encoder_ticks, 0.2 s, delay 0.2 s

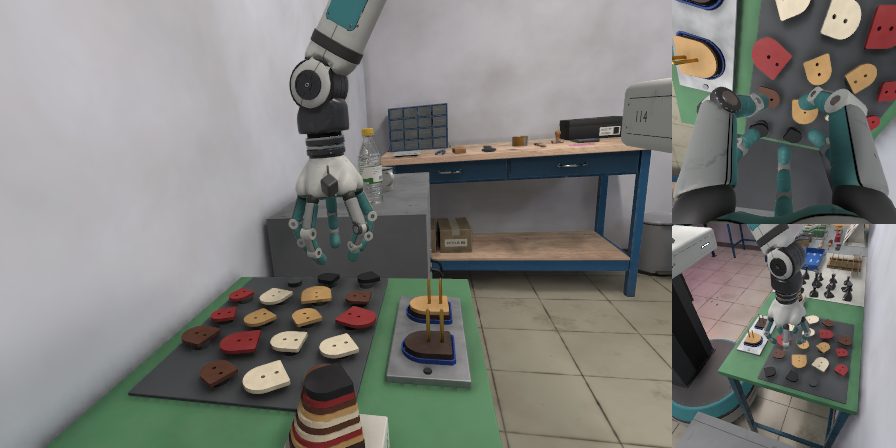R joints 11 40 106 0 34 29, 565 -96 103, -1 0 -100, 77 -64 -1, 66, tips 0 -41 147, 39 -13 147, 24 33 146, -24 33 147, -39 -13 147. Torso joints 651. Base. Camera 417 496 303, 23 -94 -26, -97 -21 -9
2172,2498,3256,2050,2440,2376,66,0,-41,147,39,-13,147,24,33,146,-24,33,147,-39,-13,147,651,0,0,2048

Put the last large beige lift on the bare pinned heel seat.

2173,2612,3139,2045,2440,2792,66,0,-41,147,39,-12,147,23,33,146,-24,33,147,-39,-12,147,651,0,0,2048
